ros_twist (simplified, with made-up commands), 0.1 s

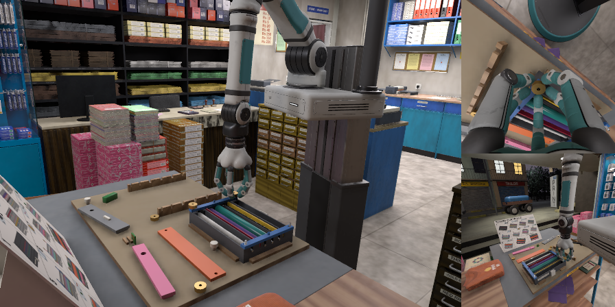R 362 145 77, 0 0 -100, -4 100 0, 30, tips 0 -23 146, 22 -7 146, 13 18 146, -13 19 146, -21 -7 146. Base. Camera 689 1080 485, -30 -91 -27, -95 31 2

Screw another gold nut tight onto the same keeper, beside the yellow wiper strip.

twist: {linear: {x: 0.000, y: 0.000, z: 0.000}, angular: {x: 0.00, y: 0.00, z: 0.00}}
gripper: {position: 0.029}
thumb: {thumb_x: 0.000, thumb_y: 0.000, thumb_z: 0.000}
index: {index_x: 0.000, index_y: 0.000, index_z: 0.000}
middle: {middle_x: -0.013, middle_y: -0.004, middle_z: 0.004}
ring: {ring_x: 0.000, ring_y: 0.000, ring_z: 0.000}
little: {little_x: 0.000, little_y: 0.000, little_z: 0.000}
cmd_vel: {linear: {x: 0.000, y: 0.000}, angular: {z: 0.00}}
